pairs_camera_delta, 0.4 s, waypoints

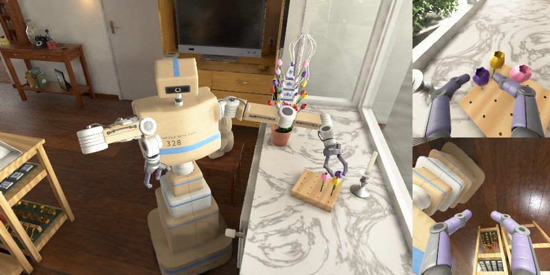R -240 200 1265, -8 75 65, -48 54 -69, 36, tips 0 -27 146, 0 26 147. L 671 184 1409, 12 94 -30, -99 9 -9, 43, tips 0 30 146, 0 -29 147. Base. Camera 1110, -2 -83 -56

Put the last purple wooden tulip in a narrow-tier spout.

R: position x=+0 y=+0 z=+0 grip=-1 thumb thumb_x=+0 thumb_y=-1 thumb_z=+0 index index_x=+0 index_y=+0 index_z=+0 | L: position x=+0 y=+4 z=+1 rotation rx=+0.0 ry=-0.1 rz=-0.2 grip=-6 thumb thumb_x=+0 thumb_y=-5 thumb_z=+0 index index_x=+0 index_y=+5 index_z=+0 | base forward=+0 left=+0 turn_left=+0.0
